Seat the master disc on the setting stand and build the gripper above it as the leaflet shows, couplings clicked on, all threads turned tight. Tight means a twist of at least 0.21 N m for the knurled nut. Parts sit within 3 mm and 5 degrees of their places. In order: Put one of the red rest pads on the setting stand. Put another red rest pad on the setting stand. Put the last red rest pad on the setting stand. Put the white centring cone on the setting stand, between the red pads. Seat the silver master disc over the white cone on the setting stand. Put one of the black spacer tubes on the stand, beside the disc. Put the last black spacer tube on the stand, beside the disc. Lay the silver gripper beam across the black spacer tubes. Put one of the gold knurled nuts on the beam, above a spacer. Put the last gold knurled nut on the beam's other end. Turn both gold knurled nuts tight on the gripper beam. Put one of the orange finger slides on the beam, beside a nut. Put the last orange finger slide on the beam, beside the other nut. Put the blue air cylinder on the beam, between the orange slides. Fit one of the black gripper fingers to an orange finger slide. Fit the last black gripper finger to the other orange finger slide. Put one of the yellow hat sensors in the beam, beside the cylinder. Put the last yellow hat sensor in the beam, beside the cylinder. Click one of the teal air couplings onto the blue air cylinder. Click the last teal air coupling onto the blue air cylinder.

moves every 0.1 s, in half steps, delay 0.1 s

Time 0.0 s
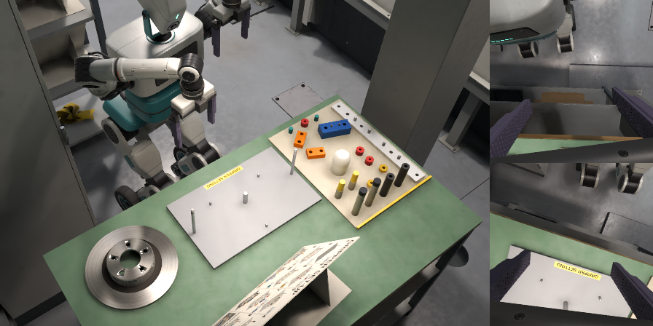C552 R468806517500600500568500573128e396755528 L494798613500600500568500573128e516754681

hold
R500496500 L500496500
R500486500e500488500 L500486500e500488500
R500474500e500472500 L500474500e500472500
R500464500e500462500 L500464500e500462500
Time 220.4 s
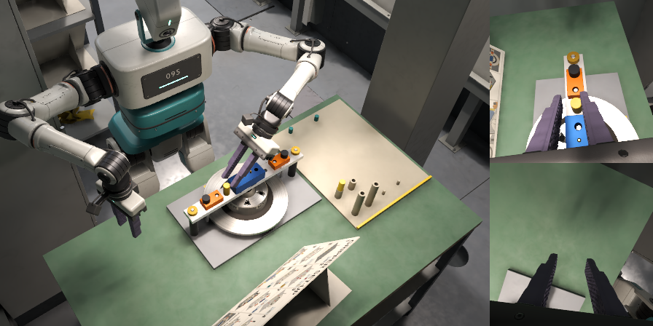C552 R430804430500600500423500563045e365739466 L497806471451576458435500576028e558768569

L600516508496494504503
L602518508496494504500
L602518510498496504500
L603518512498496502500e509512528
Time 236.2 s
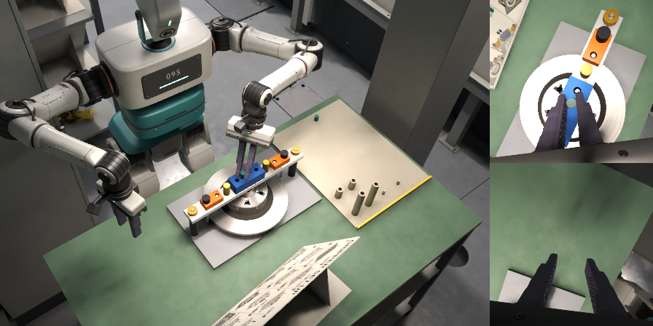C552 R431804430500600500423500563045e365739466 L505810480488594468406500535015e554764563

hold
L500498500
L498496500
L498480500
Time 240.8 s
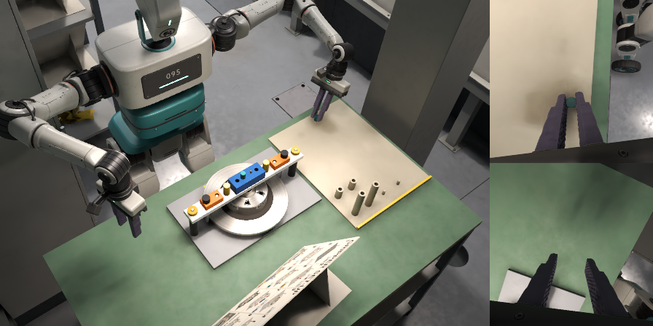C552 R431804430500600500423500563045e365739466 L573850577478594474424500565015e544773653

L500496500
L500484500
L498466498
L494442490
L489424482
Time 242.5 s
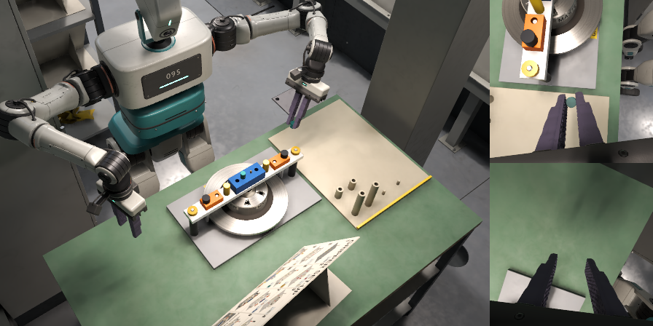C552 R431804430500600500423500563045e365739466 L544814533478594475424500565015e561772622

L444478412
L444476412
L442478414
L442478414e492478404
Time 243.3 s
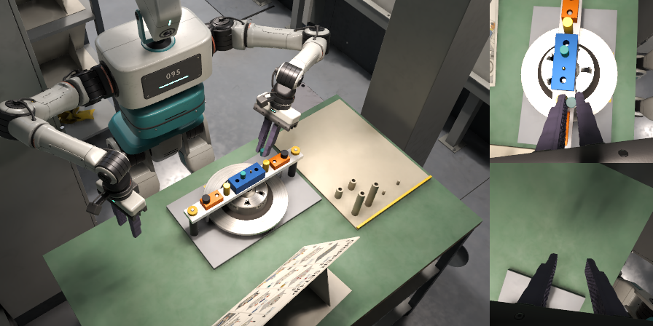C552 R431804430500600500423500563045e365739466 L518804496478594475424499565015e561765579

L470508453
L487518481
L498514496
L500506500
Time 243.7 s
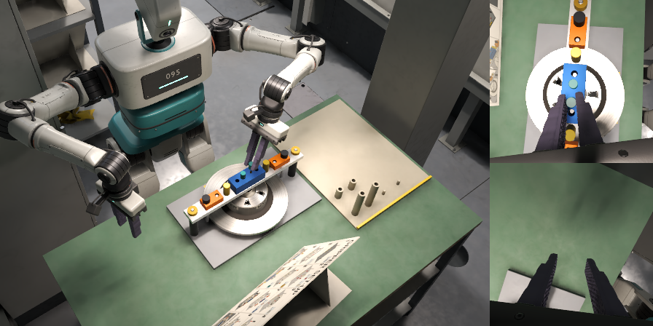C552 R431804430500600500423500563045e365739466 L511806485478594475424500565015e557764568

hold
hold
L502506500
L502512502
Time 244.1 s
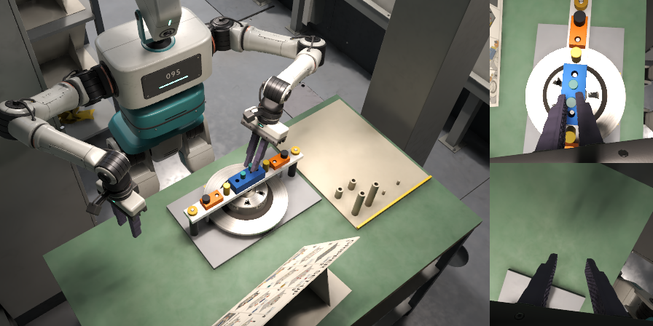C552 R431804430500600500423500563045e365739466 L511806485478594474424500565015e557765568

L500516502
L500516500
L500518498
L500520500
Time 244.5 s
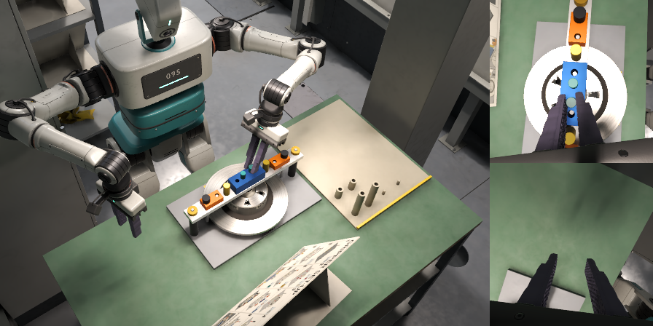C552 R431804430500600500423500563045e365739466 L511809485478594474424500565015e557766568

L500526500
L500530500
L500522500
L500506500
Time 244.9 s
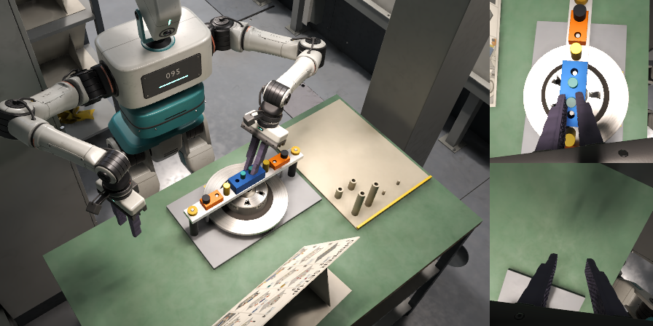C552 R430804430500600500423500563045e365739466 L511811485478594473424500565015e558767569

L500498500
L500492500
L500490500
hold
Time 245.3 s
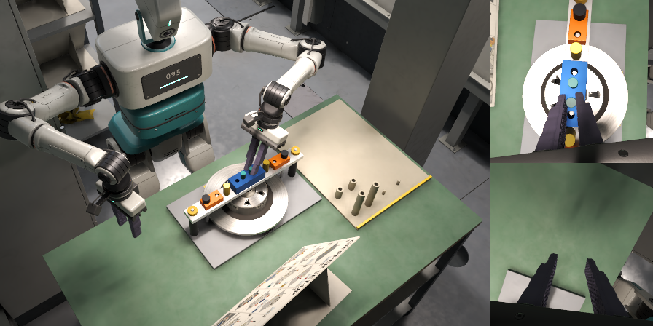C552 R431804429500600500423500563045e365739466 L511811485478594474424499565015e557767568

hold
hold
L502498500
L502500500500500498510
L502502500500500498509
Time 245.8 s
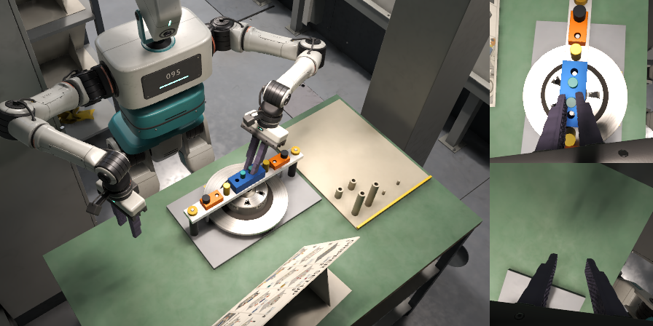C552 R431804430500600500423500563045e365739466 L511810485478594474424500565015e557767568

hold
hold
hold
hold
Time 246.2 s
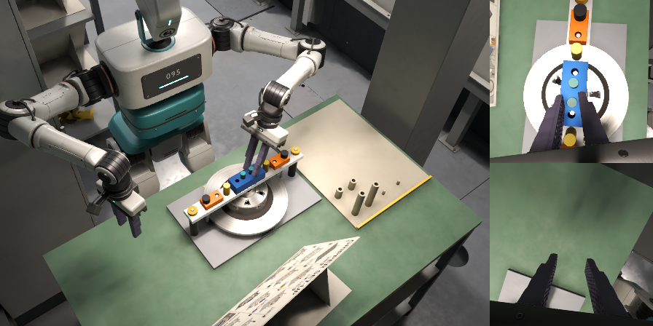C552 R431804430500600500423500563045e365739466 L512810485478594474424500565024e557766568

L498496500
L498478500
L500460502498500502500
L506458508496500504500
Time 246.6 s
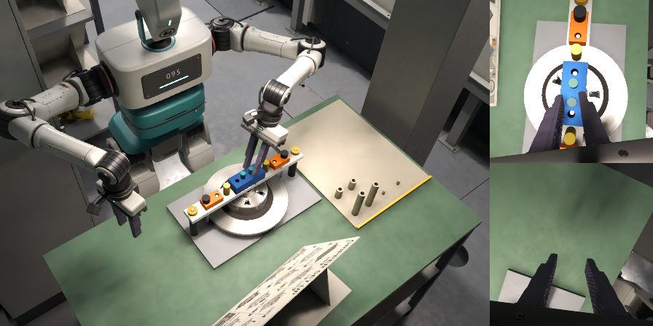C552 R431804430500600500423500563045e365739466 L511808485478594474424500565024e557765568

L515462517494500504500
L532462539488498508500
L551462560485498513500
L561464575483498515500
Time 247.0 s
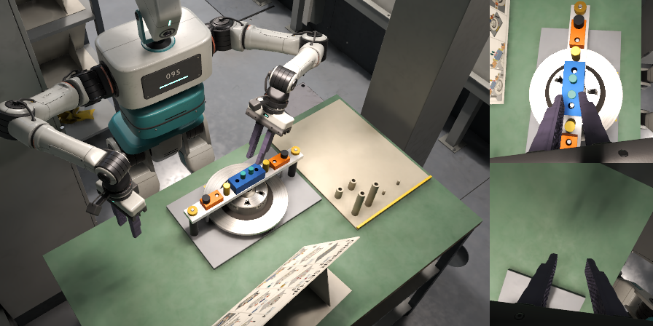C552 R430804429500600500423500563045e365739466 L515799489475592469423501564024e560764575

L563468579485498515536
L563468577485500515500
L563468577485500515500e497512616
L563470577483498515500
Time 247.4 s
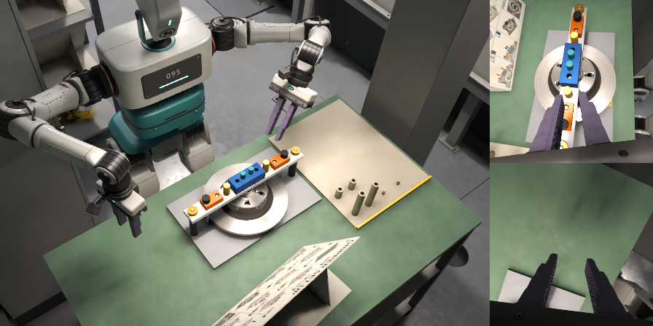C552 R431804430500600500423500563045e365739466 L529792506466583457422501563024e564770601

L561474575485498515500
L548490558487498513500
L532506537488498508500
L515508517494500504500
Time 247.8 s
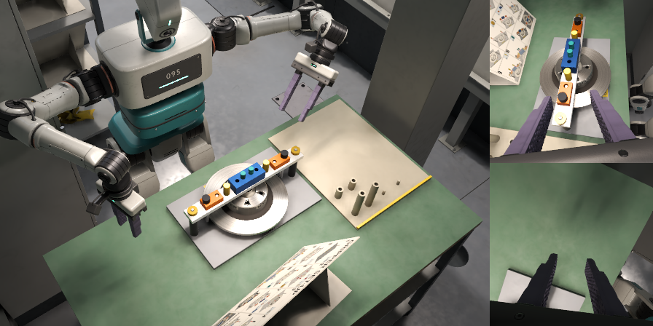C552 R431804430500600500423500563045e365739466 L542786521458573446421500562060e561772623

hold
hold
hold
hold
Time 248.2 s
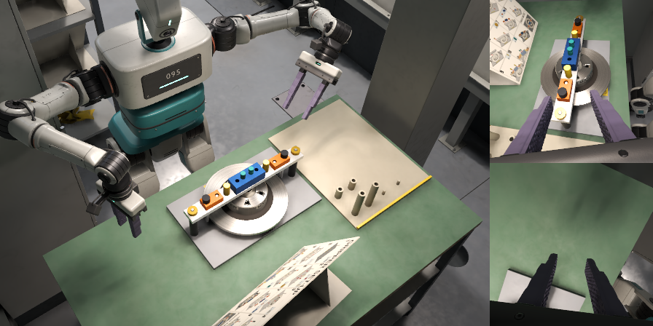C552 R431804430500600500423500563045e365739466 L544787523457571444421500562060e559773627

hold
hold
hold
hold
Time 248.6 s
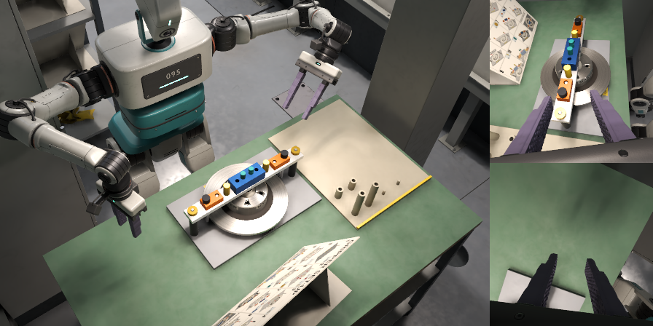C552 R431804430500600500423500563045e365739466 L544787523457571444421500562060e560773627

hold
hold
hold
hold
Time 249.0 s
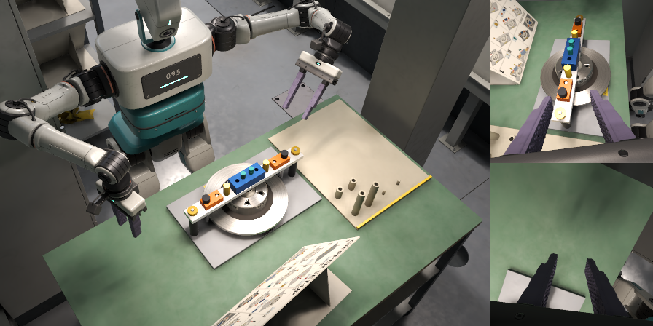C552 R431804430500600500423500563045e365739466 L544787523457571444421500562060e560773627

done
